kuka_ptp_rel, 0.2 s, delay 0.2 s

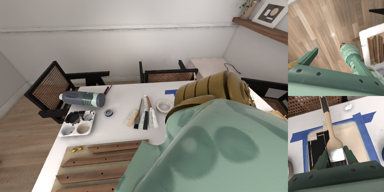R joints -37 18 71 90 70 -64 8, 43 -733 798, 31 -48 -82, -83 -55 1, 50. L joints 7 135 0 104 163 -94 38, 385 432 1182, 0 0 -100, 0 -100 0, 110. Torso joints 324. Base. Head -62 45. Camera 109 -71 1362, 33 -62 -71, -88 -47 0

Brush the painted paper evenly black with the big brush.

R: PTP_REL {A1 2.63, A2 5.48, A3 -1.34, A4 -6.86, A5 -0.06, A6 0.85, A7 -1.01}
R: GRIP(40.3)
